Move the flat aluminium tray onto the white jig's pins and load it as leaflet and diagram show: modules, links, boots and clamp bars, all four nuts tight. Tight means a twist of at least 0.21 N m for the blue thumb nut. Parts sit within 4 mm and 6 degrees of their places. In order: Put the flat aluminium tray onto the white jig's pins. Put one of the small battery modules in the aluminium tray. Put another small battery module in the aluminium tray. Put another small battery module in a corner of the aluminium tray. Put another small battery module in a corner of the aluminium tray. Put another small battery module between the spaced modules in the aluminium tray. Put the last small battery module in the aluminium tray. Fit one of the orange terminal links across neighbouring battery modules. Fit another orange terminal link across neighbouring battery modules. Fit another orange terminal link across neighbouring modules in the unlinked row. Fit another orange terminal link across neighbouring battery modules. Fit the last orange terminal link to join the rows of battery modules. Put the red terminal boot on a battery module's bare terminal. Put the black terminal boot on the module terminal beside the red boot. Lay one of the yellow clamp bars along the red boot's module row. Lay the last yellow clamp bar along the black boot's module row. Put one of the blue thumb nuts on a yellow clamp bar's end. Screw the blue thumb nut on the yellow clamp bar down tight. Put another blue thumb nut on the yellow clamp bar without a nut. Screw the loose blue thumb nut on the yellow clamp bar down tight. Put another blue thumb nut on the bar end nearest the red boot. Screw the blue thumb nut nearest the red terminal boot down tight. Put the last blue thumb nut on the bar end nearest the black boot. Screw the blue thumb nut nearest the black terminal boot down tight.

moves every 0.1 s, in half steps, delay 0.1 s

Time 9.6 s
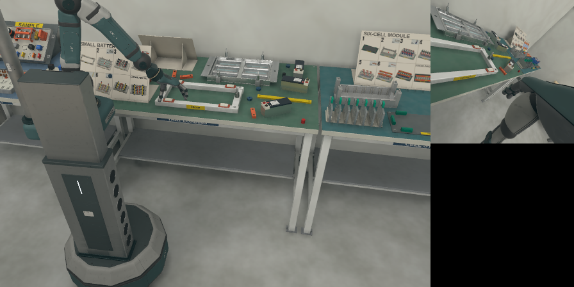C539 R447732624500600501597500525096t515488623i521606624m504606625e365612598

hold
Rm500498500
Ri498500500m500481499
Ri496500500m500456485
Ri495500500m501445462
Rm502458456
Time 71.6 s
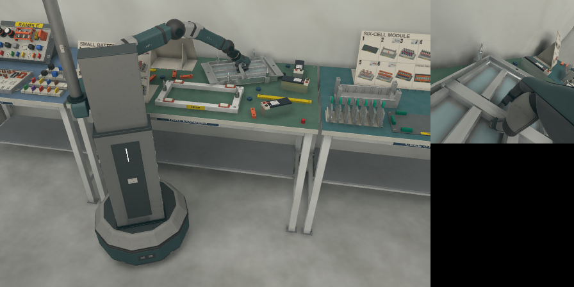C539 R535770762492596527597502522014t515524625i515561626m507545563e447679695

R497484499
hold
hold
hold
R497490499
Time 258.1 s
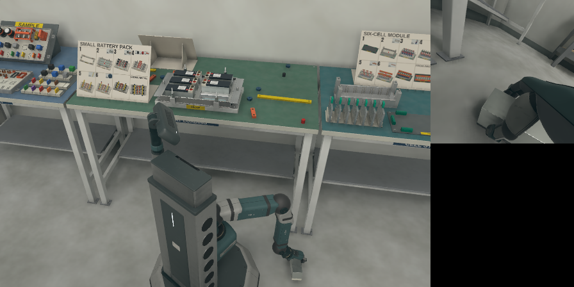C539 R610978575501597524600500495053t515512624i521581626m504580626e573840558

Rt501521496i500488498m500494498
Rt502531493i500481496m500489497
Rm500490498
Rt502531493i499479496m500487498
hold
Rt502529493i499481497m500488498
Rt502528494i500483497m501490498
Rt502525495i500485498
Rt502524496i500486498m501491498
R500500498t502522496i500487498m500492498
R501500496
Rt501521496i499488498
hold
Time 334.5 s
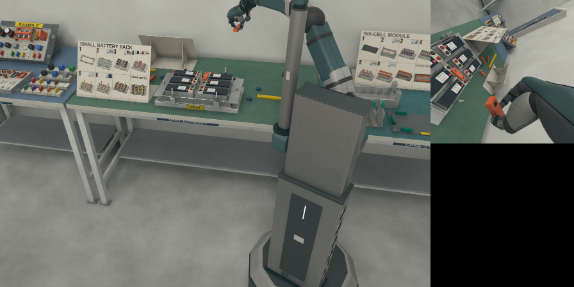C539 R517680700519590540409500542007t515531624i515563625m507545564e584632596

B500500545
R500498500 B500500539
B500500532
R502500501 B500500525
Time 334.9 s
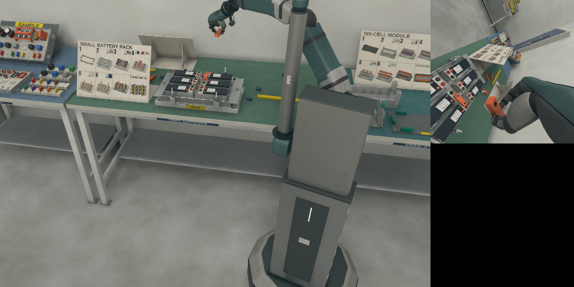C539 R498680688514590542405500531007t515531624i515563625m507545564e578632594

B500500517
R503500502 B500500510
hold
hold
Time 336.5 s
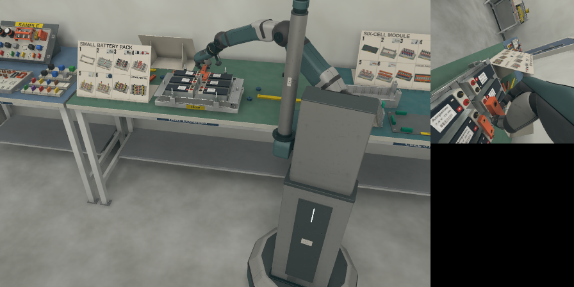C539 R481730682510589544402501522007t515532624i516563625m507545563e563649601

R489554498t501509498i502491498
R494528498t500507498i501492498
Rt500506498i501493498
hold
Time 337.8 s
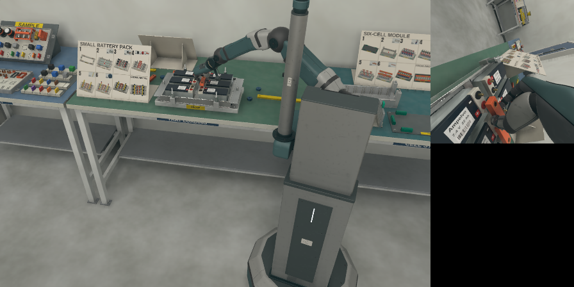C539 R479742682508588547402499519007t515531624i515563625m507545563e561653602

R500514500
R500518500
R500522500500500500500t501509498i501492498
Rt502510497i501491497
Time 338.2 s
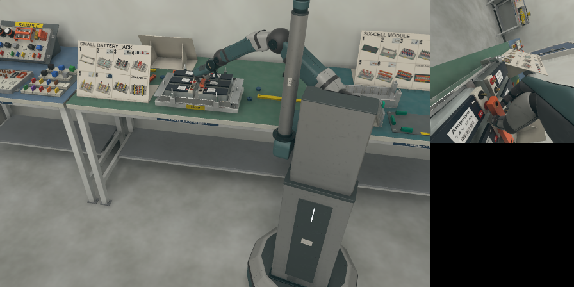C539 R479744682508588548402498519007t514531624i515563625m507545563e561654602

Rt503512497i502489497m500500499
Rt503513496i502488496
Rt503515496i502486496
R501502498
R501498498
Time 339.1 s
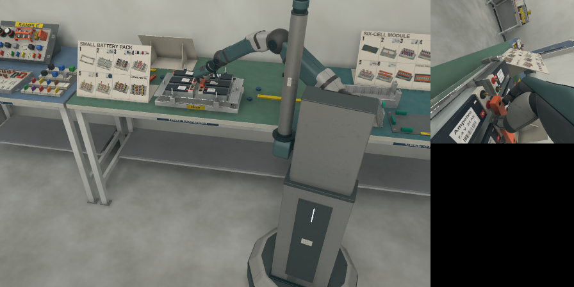C539 R480745683509589545402499521006t515532624i515563625m507545562e561655603

R500498500m500500501
hold
Ri501494498
hold
hold
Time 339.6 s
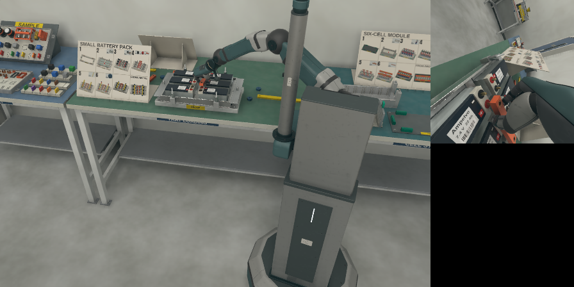C539 R480745683509589544402499522007t515532624i515563625m507545563e560655603

R501498503
R501500503
R501504503
R500506500
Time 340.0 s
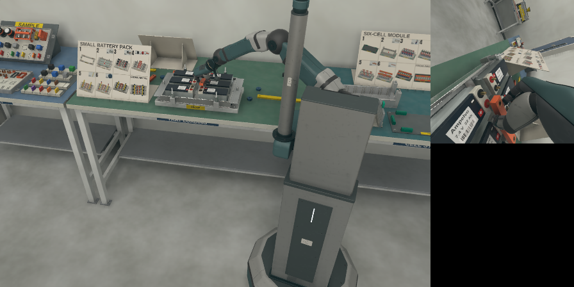C539 R480745683509589544403499522007t515532624i515563625m507545563e560656603

R500508500
R500510500
R500510500
R501510498
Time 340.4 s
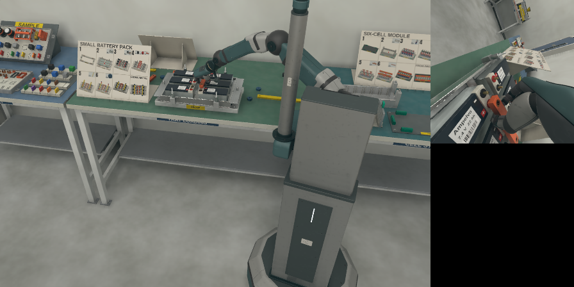C539 R479747684509589544403499522007t515532624i515564625m507545563e560657604

R501508498
R500506500
hold
hold
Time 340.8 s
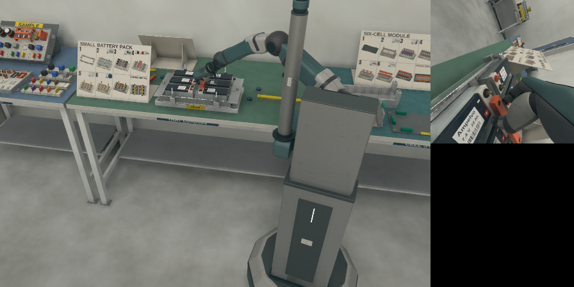C539 R479749684509589544402499522007t515532624i515563625m507545563e560658604

R503500499
hold
hold
R500502500
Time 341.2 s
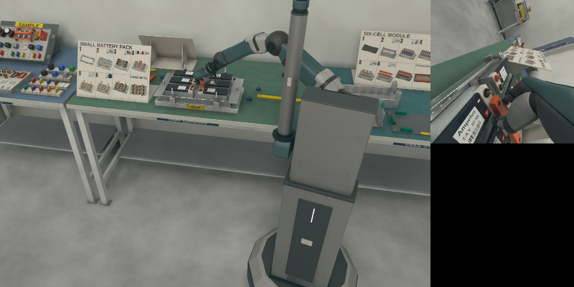C539 R480749684509589544403499522007t514532624i515563625m507545563e560658604

R500504500
hold
Rt502508498i501491498
Rt502509498i501490498
Rt502511497i502488497
Rt502509498i502491498
Rt501503499i501497499
Rt500499500i500501500
Rt500497500i499504500
Rt500497500
hold
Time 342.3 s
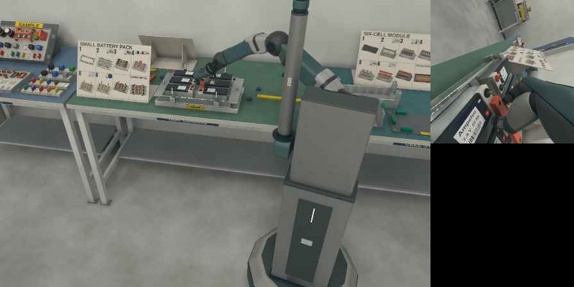C539 R480749683509589544403499522009t514530624i515565625m507545563e560658604

Rt500497500i500501500m500499503
Rt501497500i500501500m500499507
R500494500t501495501i500504500
R503468499
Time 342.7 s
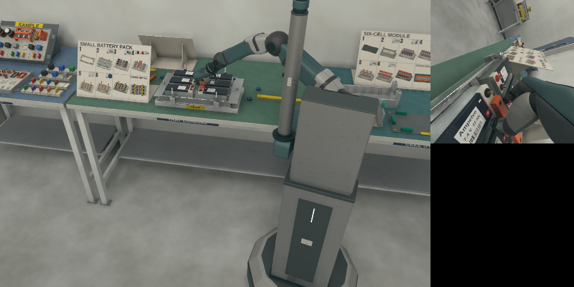C539 R479749684509589544403499522015t515526624i515569625m507543569e560658604

R509442494t500497500m499500502
R532442471t500498500m499500502
R556458446m500500502
R571478430m500500502
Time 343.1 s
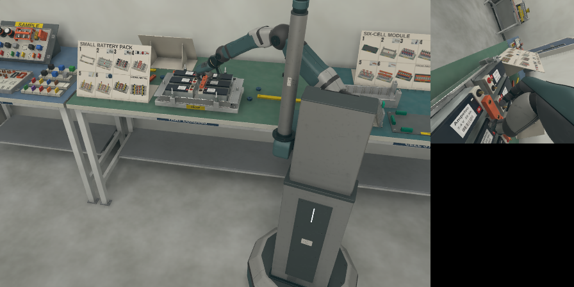C539 R484739679509589544403499522019t515523624i515571625m506543571e563650601

R578494425m500500502
R579500423m500500502
R580502424
R581502422
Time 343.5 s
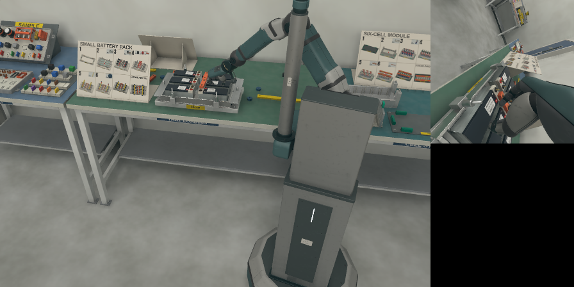C539 R500737663509589545402498522020t515522624i515571625m506543573e573634591

R581500422
R580502424
R576508426
R562536440
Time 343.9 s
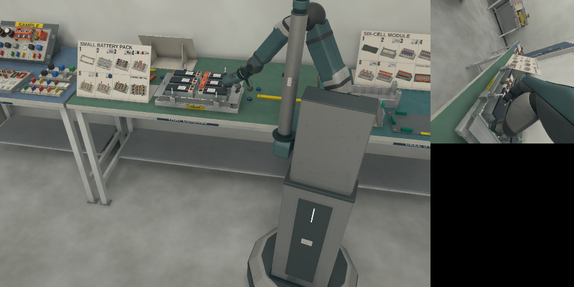C539 R518737646508589545402498522020t515522624i515571625m506543574e583623582

R544564460
R522570481
R508558496
R504532498500500500500
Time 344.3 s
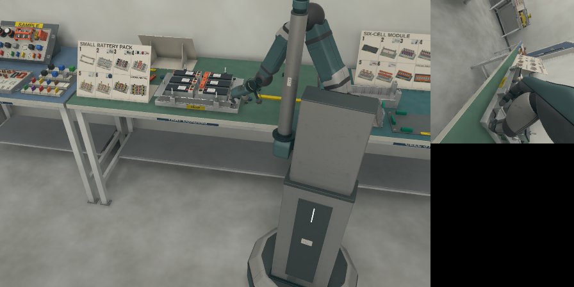C539 R526751639509589544402499522020t515522624i515571625m506543574e581625584

R501510498
hold
hold
B500500501
B500500504
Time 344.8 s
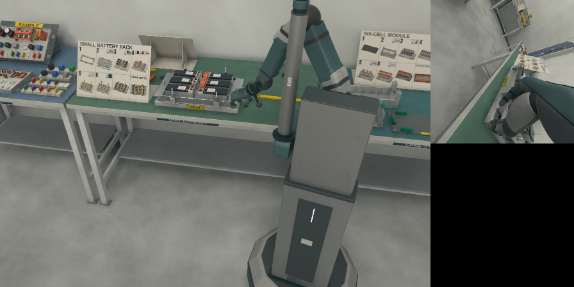C539 R526752638509589544402499522020t515522624i515571625m506543574e580626584

B500500508
B500500514
B500500520
B500500526
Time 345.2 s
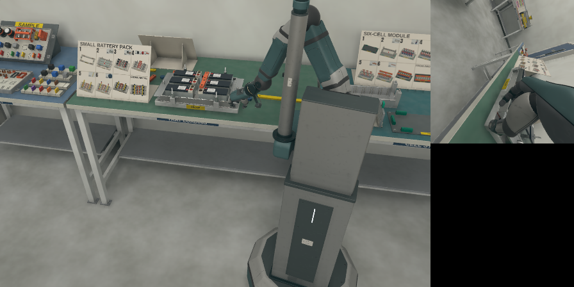C539 R523752636507589544402499519020t515522624i515571625m506543574e578626583

B500500531
B500500536
B500500541
B500500547
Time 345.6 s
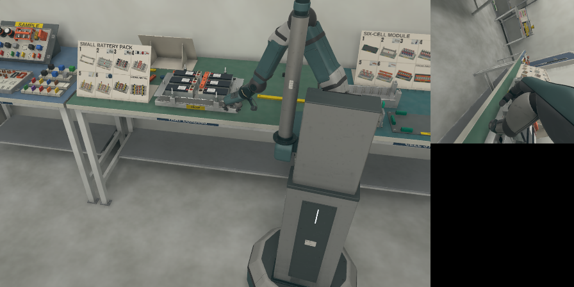C539 R515752628504589545401499511020t515522624i515571625m506543574e575626581

R499500499 B500500551
B500500555
B500500559
B500500564
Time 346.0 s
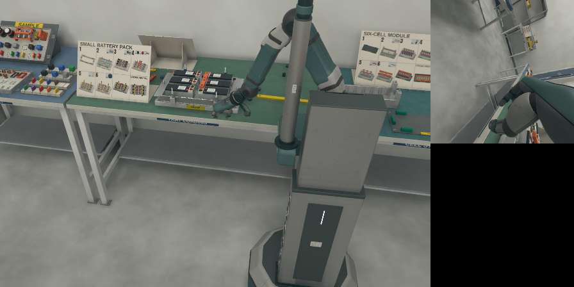C539 R500752610496589545400499493020t515522624i515571625m506543574e567626573

B500500568
B500500571
B500500574
B500500576
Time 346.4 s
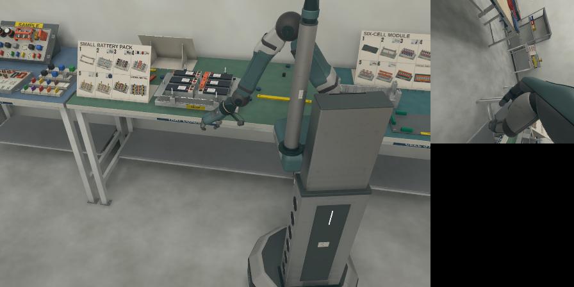C539 R489752589488589543403499475020t515522624i515571625m506543574e562626566

B500500579
B500500581
B500500583
R501500498 B500500584
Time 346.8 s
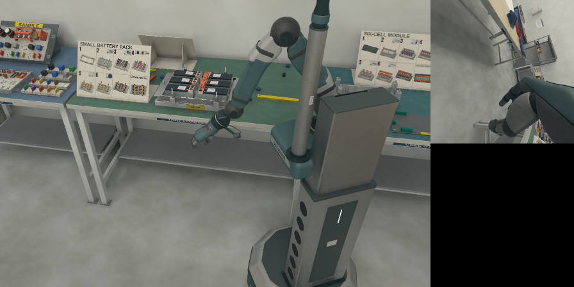C539 R480752559478589539412499453020t515522624i515571625m506543574e556626554

B500500585
B500500585
B500500586
B500500585
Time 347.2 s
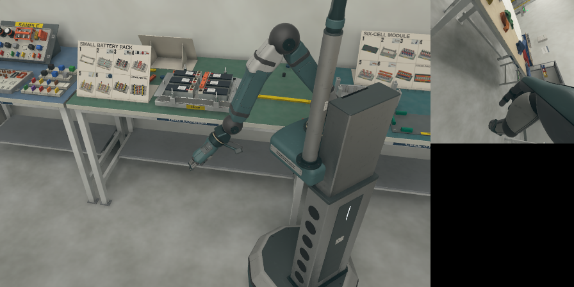C539 R479752521467589531429499429020t515522624i515571625m506543574e554626536

B500500584
B500500583
B500500582
B500500581
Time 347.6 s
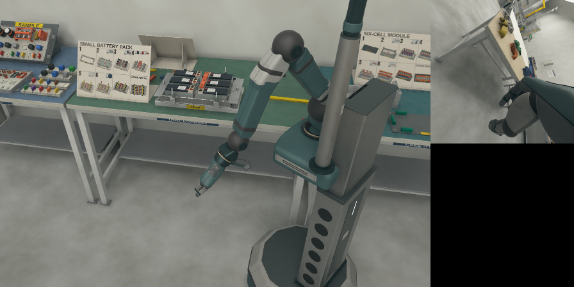C539 R487752492461589523447499415020t515522624i515571625m506543574e555626526

B500500578
B500500575
B500500572
B500500569
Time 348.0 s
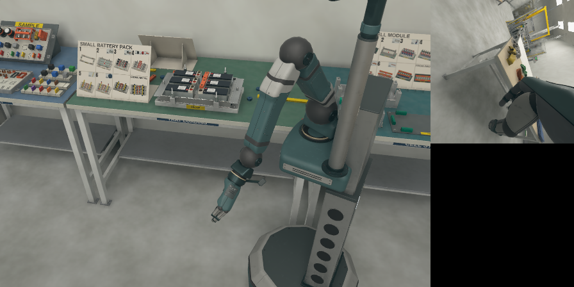C539 R501752464457589513469499405020t515522624i515571625m506543574e560626513

R500498500 B500500565
B500500561
B500500557
R500500500 B500500552
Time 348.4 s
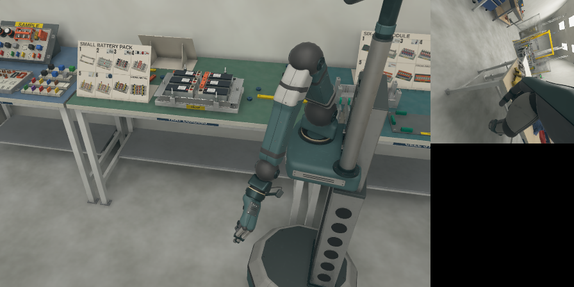C539 R518752444455589504488499401020t515522624i515571625m506543574e566626504

B500500548
R499500501 B500500544
B500500538
B500500532
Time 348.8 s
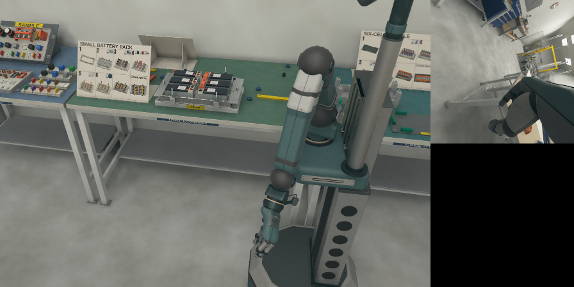C539 R532752432455589498503499400020t515522624i515571625m506543574e571626498

B500500527
B500500522
B500500516
R498500501 B500500510
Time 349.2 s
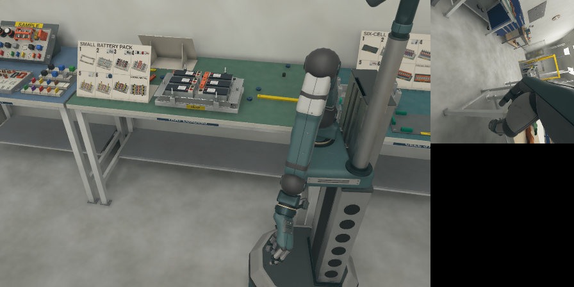C539 R542752426455589494512499401020t515522624i515571625m506543574e575626495

B500500505
hold
hold
hold
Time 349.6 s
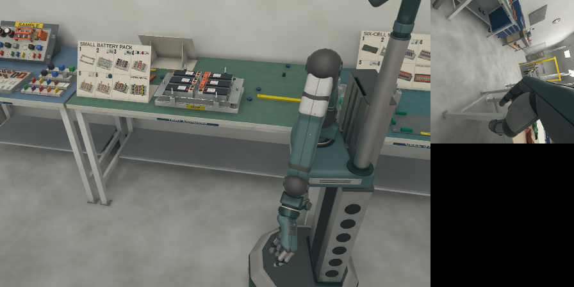C539 R544752424456589493514499401020t515522624i515571625m506543574e576626494

B502500497
B506500491
B511500483
B516500476
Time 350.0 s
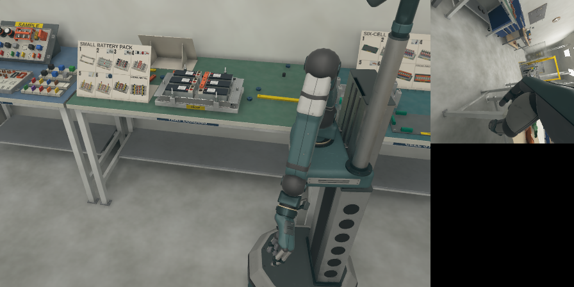C539 R540752425455589494512499401020t515522624i515571625m506543574e574626494

R498500501 B521499469
R498500501 B526499462
B531499456
B535498450
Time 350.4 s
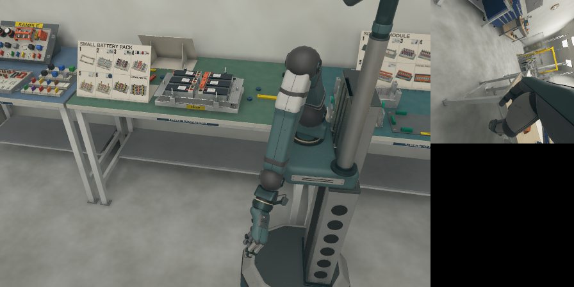C539 R519752434455589498502499400020t515522624i515571625m506543574e561626498

R499500501 B539498443
B542498440
B546497435
R499500502 B549497429
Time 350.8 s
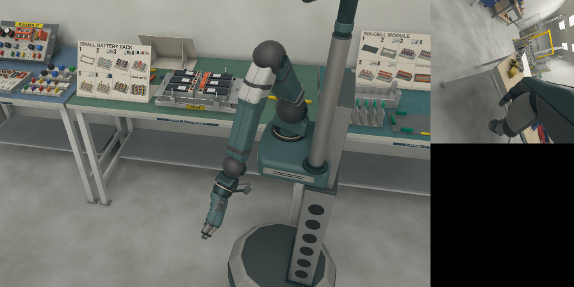C539 R480752457455589508481499402020t515522624i515571625m506543574e532626513

B551496426
B553496423
B555496422
B556496420
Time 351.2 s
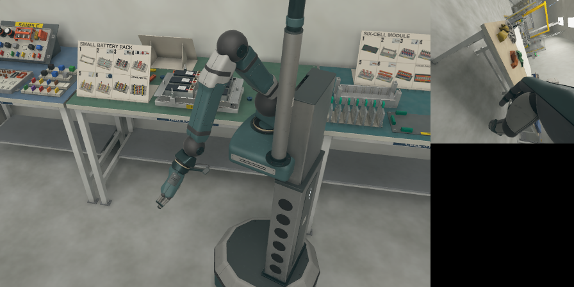C539 R442752493458589518459499409020t515522624i515571625m506543574e505626535

B557495418
R501498503 B558495417
B557495419
B556495420
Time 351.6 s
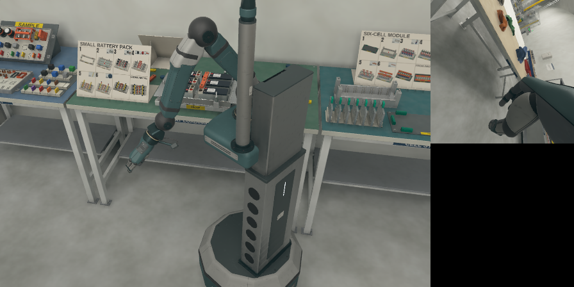C539 R414752534464589526440499420020t515522624i515571625m506543574e488626557

B555495421
B554496424
B552496426
B550496429
